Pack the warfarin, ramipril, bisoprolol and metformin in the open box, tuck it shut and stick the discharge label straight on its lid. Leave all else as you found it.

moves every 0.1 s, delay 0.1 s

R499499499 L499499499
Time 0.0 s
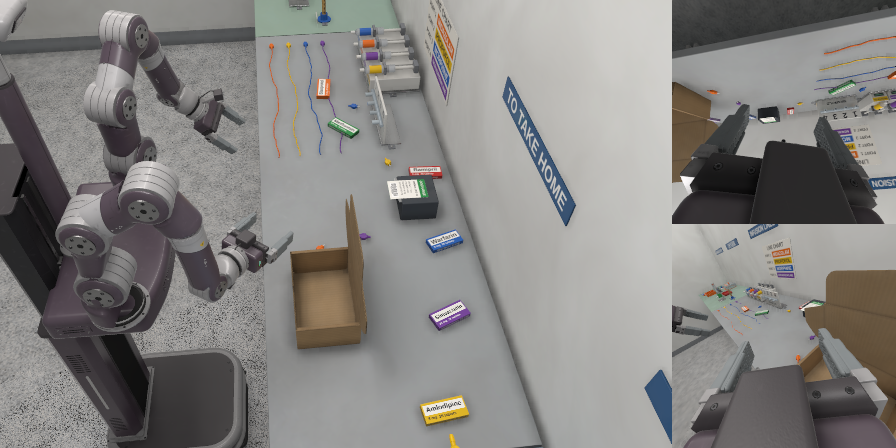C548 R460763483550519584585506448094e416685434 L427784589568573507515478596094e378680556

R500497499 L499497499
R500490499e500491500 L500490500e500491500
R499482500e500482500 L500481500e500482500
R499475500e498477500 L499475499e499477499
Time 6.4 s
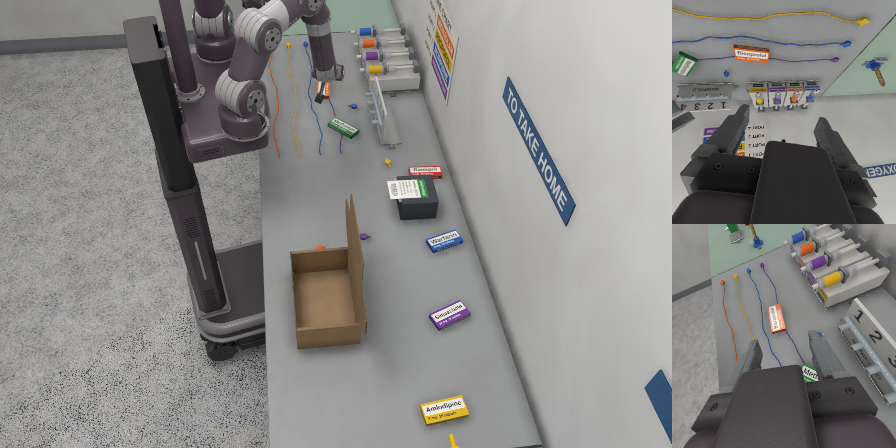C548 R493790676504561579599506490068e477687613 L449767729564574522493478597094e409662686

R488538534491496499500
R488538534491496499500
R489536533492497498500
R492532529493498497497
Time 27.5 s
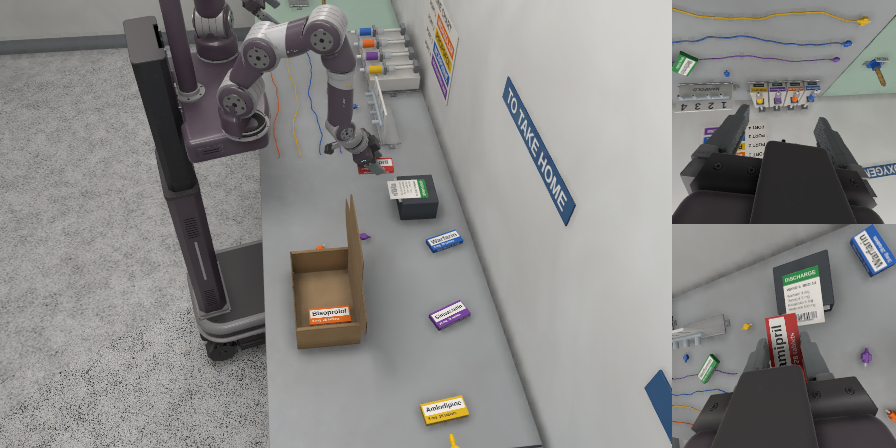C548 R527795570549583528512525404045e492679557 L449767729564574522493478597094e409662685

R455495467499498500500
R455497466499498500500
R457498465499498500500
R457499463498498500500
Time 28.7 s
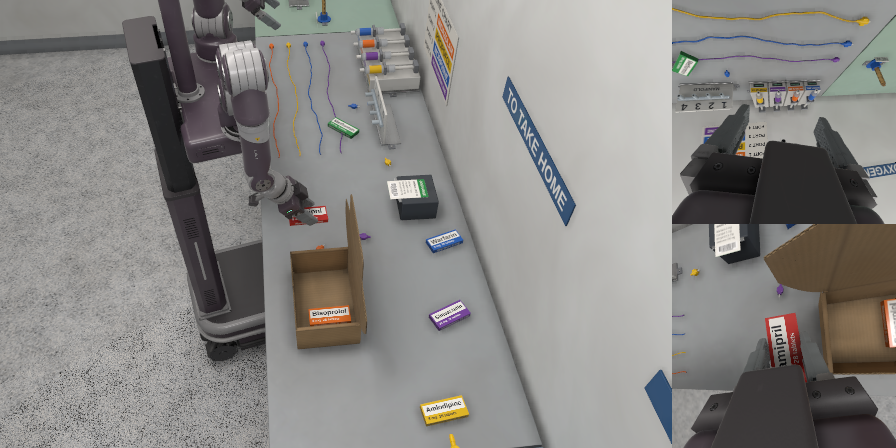C548 R481795520550583523519516403045e451677514 L449767729564573522493478597094e409662685

R496507444493502500500
R503507446493503500500
R510508450493504501500
R516508456493504502500
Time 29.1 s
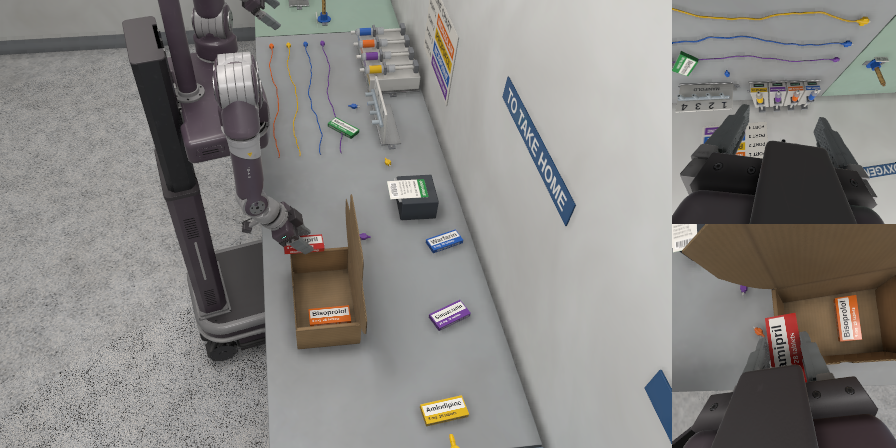C548 R480798498551585514516507402045e447681508 L449767729564573522493478597094e409662685

R516507469494504502500
R513506481495504501500
R508503491
hold
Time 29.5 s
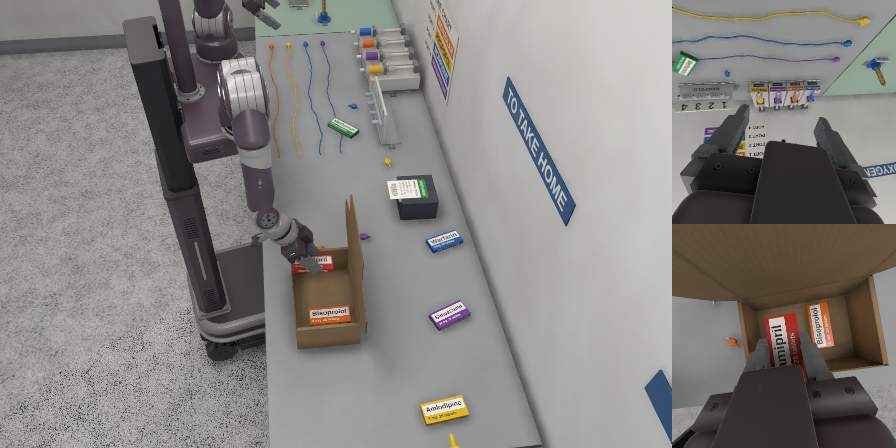C548 R486801486550586506511501401045e451685505 L449767729564573522493478597094e409662685

hold
hold
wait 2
R501500502
hold
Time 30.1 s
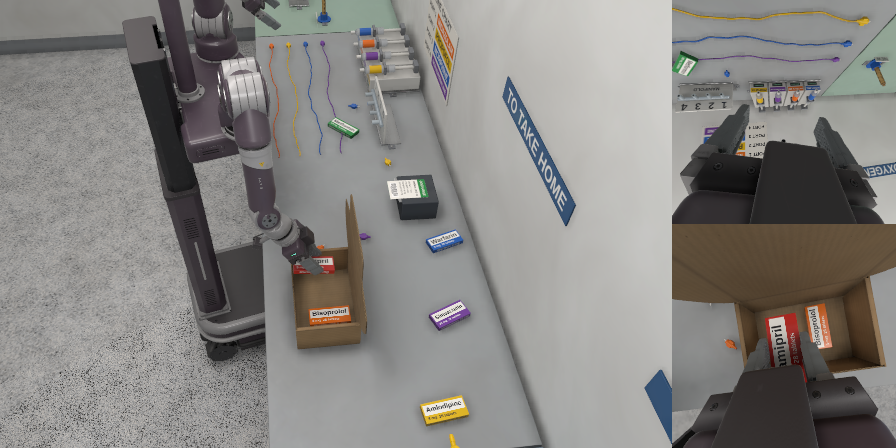C548 R486801486550586505511500401045e452686505 L449767729564573522493478597094e409662685

hold
R500499501
hold
R500500501
R502505501
R505512501
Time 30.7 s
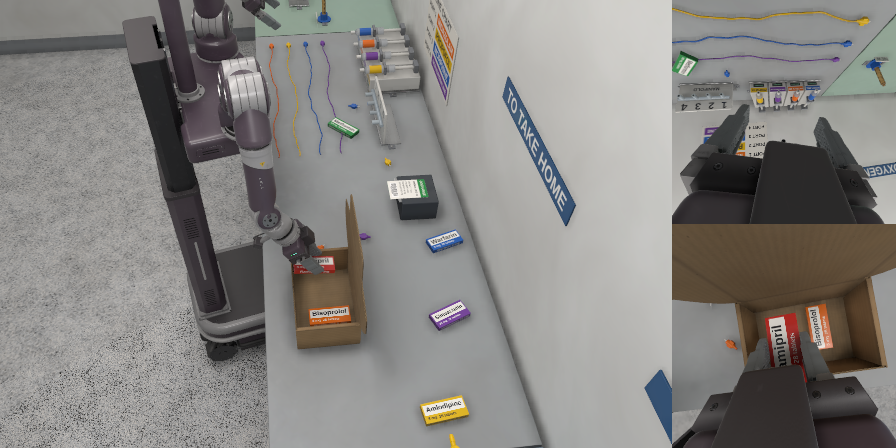C548 R486801486550586505511500401045e452686505 L449767729564573522493478597094e409662685

R510523501
R513532501
R514538501
R513539501
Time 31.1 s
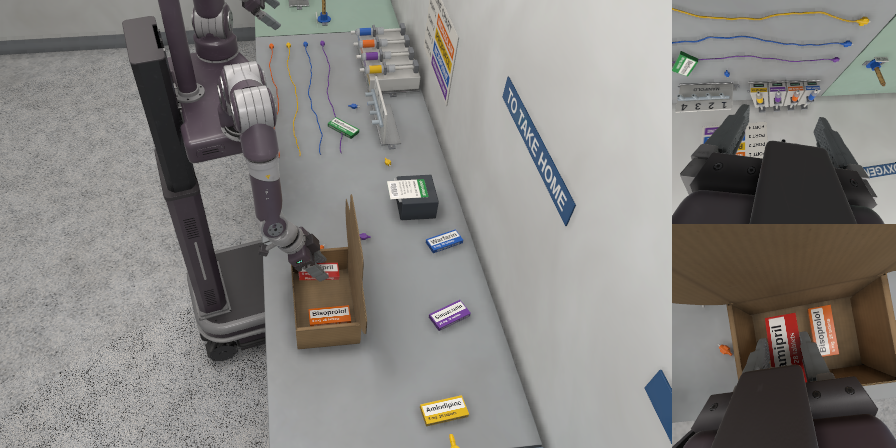C548 R490811487550586506511500401045e456694501 L449767729564573522493478597094e409662685

R510536502500501500500
R505530501
R502524501
R501518500
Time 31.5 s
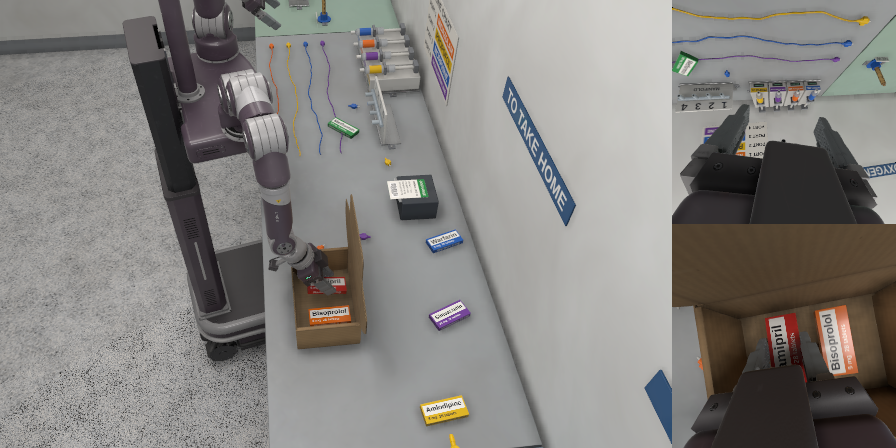C548 R494826487550586506510501401045e460708498 L449767729564573522493478597094e409662685

R500512500
R500507501499500500511
R500503501
hold
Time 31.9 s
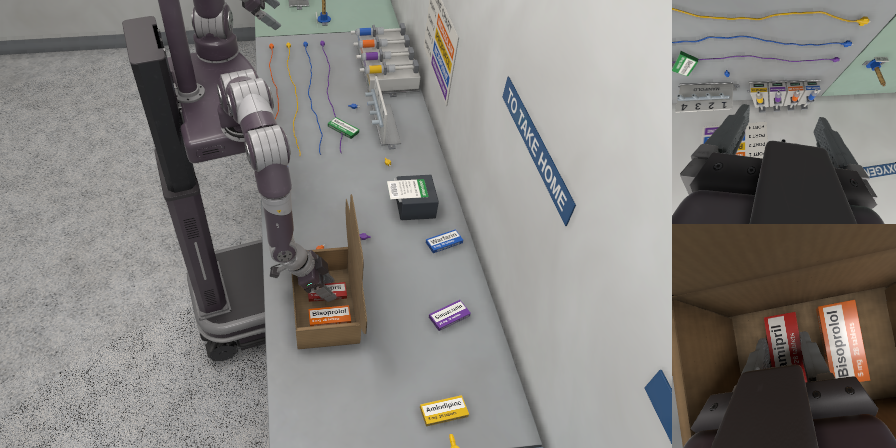C548 R494832487550586505510500401050e460714497 L449767729564573522493478597094e409662685

hold
hold
hold
R499494501
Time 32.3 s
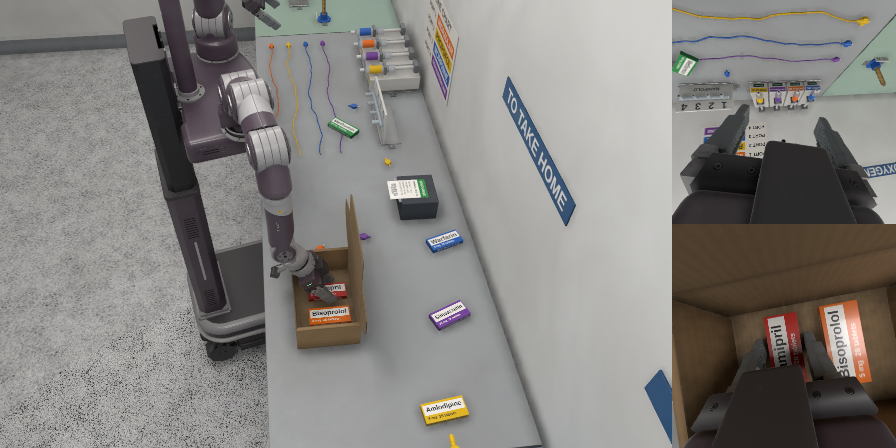C548 R494833487550586505510500401056e461715497 L449767729564573522493478597094e409662685

R498487501
R497477501
R496468501
R495459502499498500500
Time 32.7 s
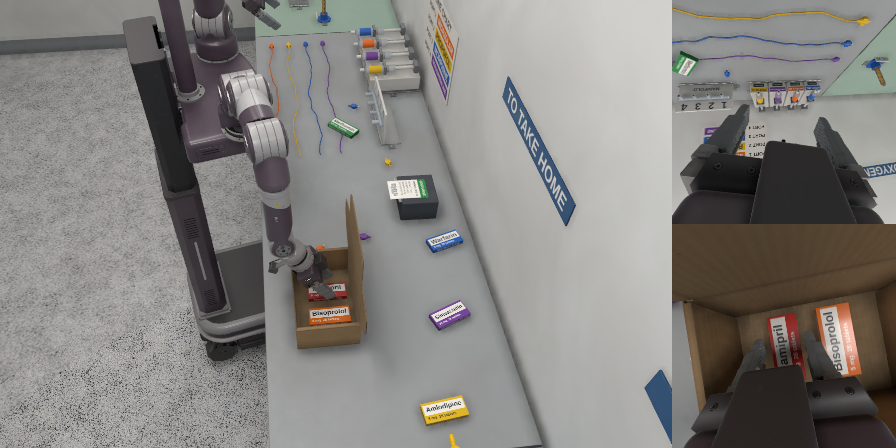C548 R494826487550586505510500400056e460710498 L449767729564573522493477597094e409662685

R494454504499497500500
R494449506499497500500
R494446508499497501500
R495446511500496501500
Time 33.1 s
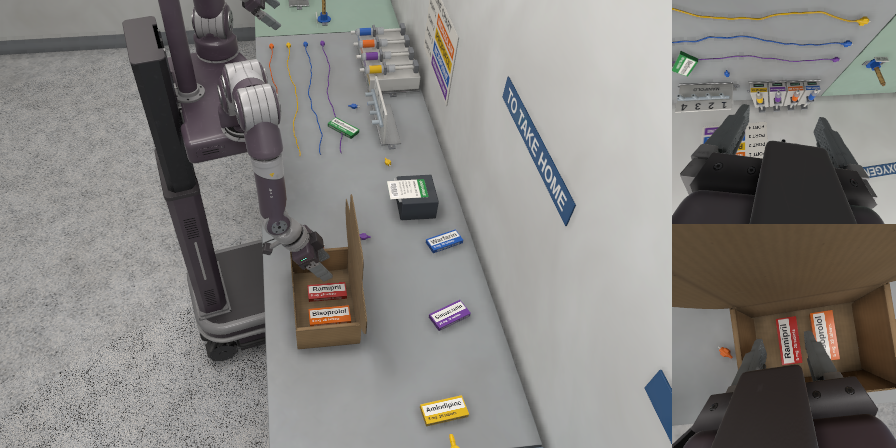C548 R491806488550587504513498401056e457692503 L449767729564573522493477597094e409662685

R496446513500496501500
R498447515
R501448517500497500500
R504448519500497501500
